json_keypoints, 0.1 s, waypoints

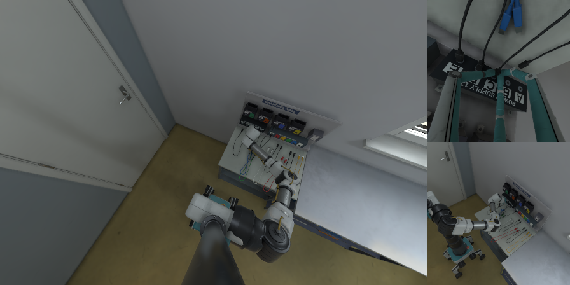R 758 -6 831, 61 8 -79, -5 100 7, 5, tips 0 -15 196, 8 2 200, 2 4 199. Base. Camera 35 18 1932, 38 18 -91, 41 -91 0
{"arm": {"points": [685.2, -16.6, 925.8, 759.0, -19.1, 830.3, 757.7, 6.2, 832.1], "thumb": [0.0, -14.6, 195.8], "index": [7.7, 2.3, 200.0], "middle": [2.2, 4.0, 198.7]}, "base": [0.0, 0.0, 0.000]}

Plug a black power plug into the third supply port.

{"arm": {"points": [691.8, -14.7, 926.4, 769.2, -57.0, 829.3, 763.2, 48.7, 836.4], "thumb": [0.0, 26.7, 175.9], "index": [-53.3, -30.1, 153.4], "middle": [52.6, -30.5, 153.8]}, "base": [0.1, -0.3, 0.000]}
